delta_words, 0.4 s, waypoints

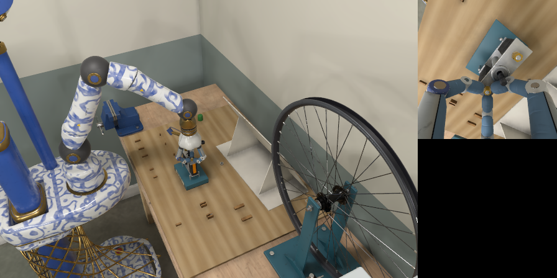R -110 1007 1021, 0 100 0, 87 0 50, 14, tips 0 -15 132, 13 7 132, -13 8 132. Base. Camera 1140, -3 66 75, 100 4 0

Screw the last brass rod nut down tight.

R right 0 cw 2 close 8t500505501i497498501m504498501 B500500500
